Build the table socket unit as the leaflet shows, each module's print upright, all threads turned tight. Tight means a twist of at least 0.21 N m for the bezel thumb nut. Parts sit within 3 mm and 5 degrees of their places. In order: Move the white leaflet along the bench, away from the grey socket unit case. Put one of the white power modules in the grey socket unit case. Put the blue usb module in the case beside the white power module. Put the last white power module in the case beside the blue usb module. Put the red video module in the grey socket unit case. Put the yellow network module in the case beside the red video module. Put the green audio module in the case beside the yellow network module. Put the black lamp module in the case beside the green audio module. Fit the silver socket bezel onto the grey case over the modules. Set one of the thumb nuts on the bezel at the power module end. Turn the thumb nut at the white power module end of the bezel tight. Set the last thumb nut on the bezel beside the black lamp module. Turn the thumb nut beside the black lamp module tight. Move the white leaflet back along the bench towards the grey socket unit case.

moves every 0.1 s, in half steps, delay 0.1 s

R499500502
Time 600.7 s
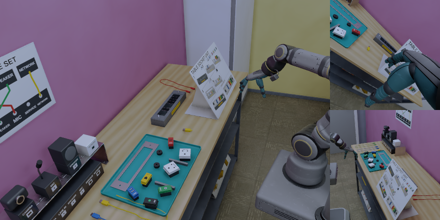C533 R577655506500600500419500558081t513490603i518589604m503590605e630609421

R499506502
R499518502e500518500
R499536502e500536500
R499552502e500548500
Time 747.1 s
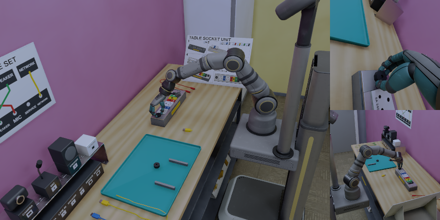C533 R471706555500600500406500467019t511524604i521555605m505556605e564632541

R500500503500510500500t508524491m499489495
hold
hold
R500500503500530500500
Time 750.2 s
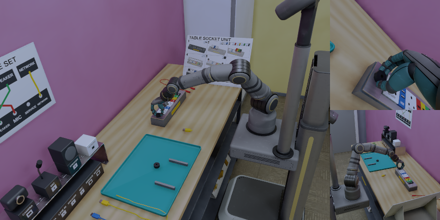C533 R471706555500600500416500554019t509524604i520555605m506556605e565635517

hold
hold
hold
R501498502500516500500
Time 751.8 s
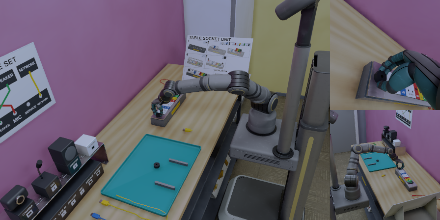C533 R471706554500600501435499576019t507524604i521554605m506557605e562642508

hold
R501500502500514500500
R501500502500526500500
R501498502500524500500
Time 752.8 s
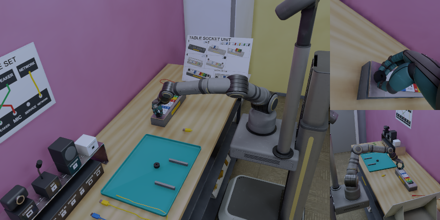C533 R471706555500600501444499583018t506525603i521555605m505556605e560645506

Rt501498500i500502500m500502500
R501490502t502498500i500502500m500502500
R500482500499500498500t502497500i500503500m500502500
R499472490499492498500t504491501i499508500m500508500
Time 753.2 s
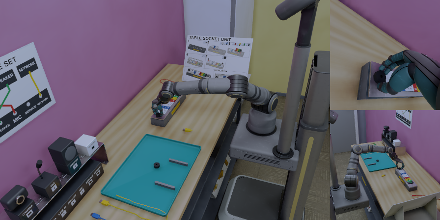C533 R471705554500600501445499583024t506522603i522558605m505559605e560645506

R499468472500482500500t505492501i499507500m500507500
R500474435500460500500t505494501m500504500
R499484401500438500500t503498500i499501500
R497494376500422500500m500499500
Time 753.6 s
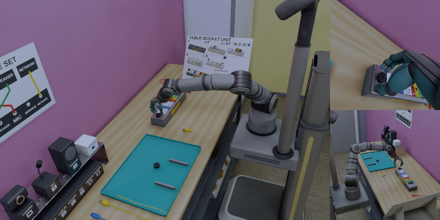C533 R471700546500600501431500573038t511514604i521565605m506566605e564641506

R497498366500416500500t501500500e542462519
R497500364500416500500
R498500362499414498500
R498498362497414500500
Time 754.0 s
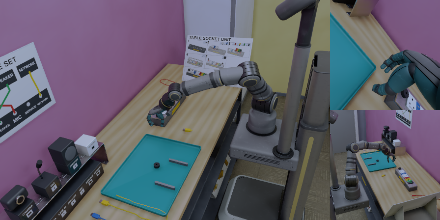C533 R471700521500600501404500527038t512514604i520564605m506565605e572634509

R497496364497414500500
R497498364497414500500
R497502364497414500500
R496516369497418500500
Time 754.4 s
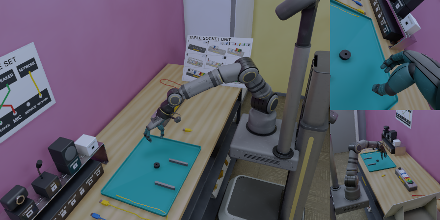C533 R470699495500600501404500471038t512514604i520564605m506565605e570632515

R497532382497426500500
R498548420497450500500e457538489
R499556459497472500500
R501542489
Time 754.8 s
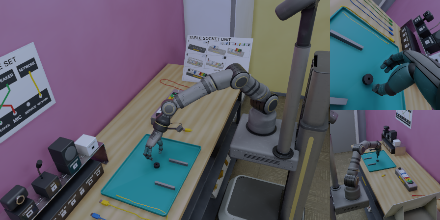C533 R470704476499600501423500436038t512514604i520564605m506565605e562638515

hold
hold
hold
R500516503500520500500
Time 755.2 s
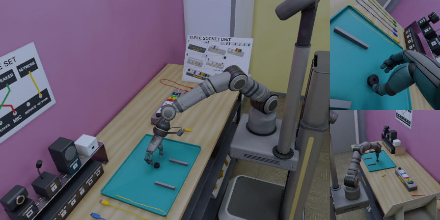C533 R470710474500600500426500433038t512514604i520564605m506565605e560640515

R500532503500534500500
R501538502500530500500
R500534503500516500500
R501520504
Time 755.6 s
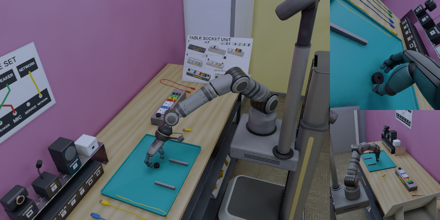C533 R470714474500600500417500445038t512514604i520564605m506565605e561641511

hold
R501500502
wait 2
Rt501505500i500494500m500494500
Rt501511500i500488500m500489500
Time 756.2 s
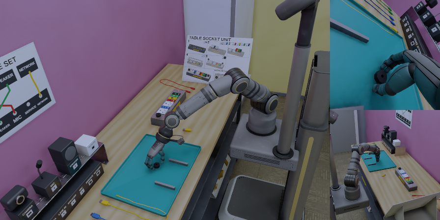C533 R470717474500600500415500447038t512514604i520564605m506565605e561641511

Rt500512500i500489500m500489500
Rt500506499i500497499m500497499
Rt501514496i499495498m500495497
Rt503523492i498490496m499491495
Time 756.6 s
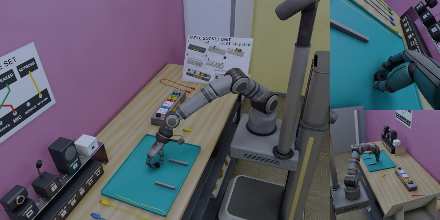C533 R470717474500600500416500447022t513521605i520555606m506556606e561641511

R500484503t503523491i498489496m499489495
R498458501t502523491i498487496m499487495
R499426511500496500500m500488496
R501400528500492500500t502522492
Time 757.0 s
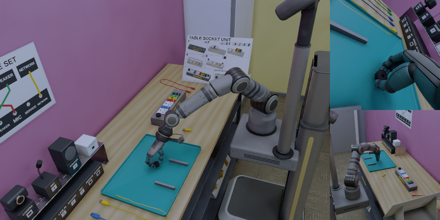C533 R470714474500600500416500446019t513524604i520556605m505556604e561640511

R502406564500482500500
R502440604499470498500
R501476631499462498500
R500494642500458500500e482496565
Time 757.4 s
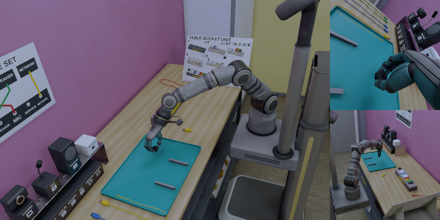C533 R470699484500600500422500438019t513524604i520556605m505556605e564635519

R501498643500458500500
R501500643500456500500
R503500645500458500500
R503500645500458500500
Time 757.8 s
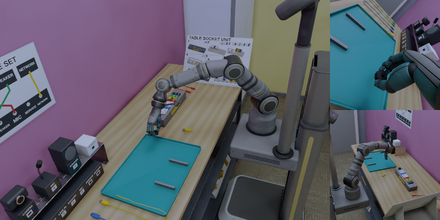C533 R470698511500600500442500419019t513524604i520556605m505556605e560635531

R501500643502458499500
R501500643502458499500
R503504626502462499500
R503506600499470498500
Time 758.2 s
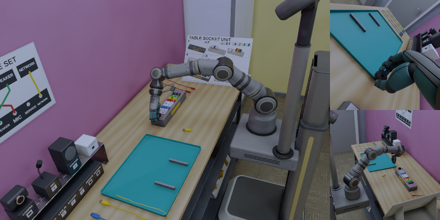C533 R470698538500600500466500406019t513524604i520556605m505556605e551644544

R503508563499480498500
R500504531
hold
hold
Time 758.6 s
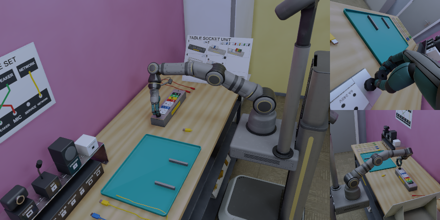C533 R470699552500600500480500402019t513524604i520556605m505556605e546654552

hold
hold
hold
B500494500
B500483500
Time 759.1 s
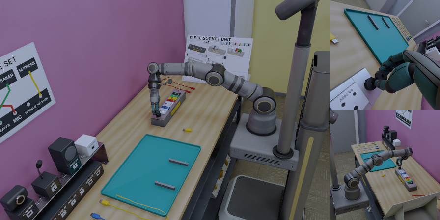C533 R470699552500600500480500402019t513524604i520556605m505556605e546654552

B500470500
B500458500
B500449500
B500442500
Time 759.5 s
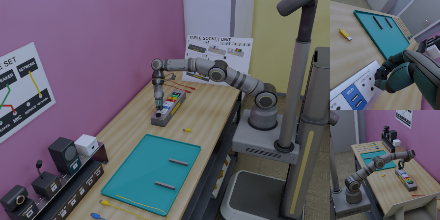C533 R476699565500600500480500402019t513524604i520556605m505556605e551654563

R501500502 B500437500
B500435500
Rt501522492 B500435499
B500438499
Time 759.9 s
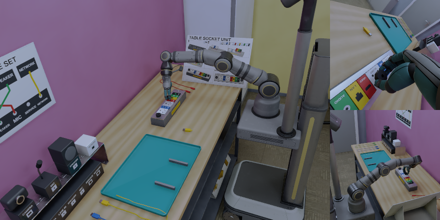C533 R487699589500600500480500402019t513524604i520556605m505556605e562654586

B500443500
B500450500
B500459500
B500471500
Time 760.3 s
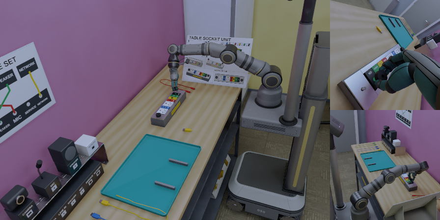C533 R497699611500600500480500402019t512524604i520555605m505556605e572654609

B500483500
hold
hold
hold
